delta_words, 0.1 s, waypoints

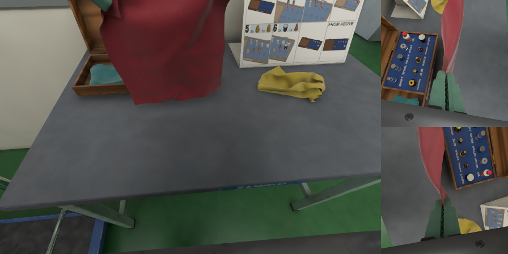R 70 67 337, -22 95 21, -7 -23 97, 2. L -142 82 322, 61 77 22, 6 22 -97, 2. Base. Head -4 53. Camera 355, 0 80 60, 100 0 0

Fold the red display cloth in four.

R left 1 away 13 tipaway 2 close 2 L left 1 away 13 tipaway 2 open 1 B500500500
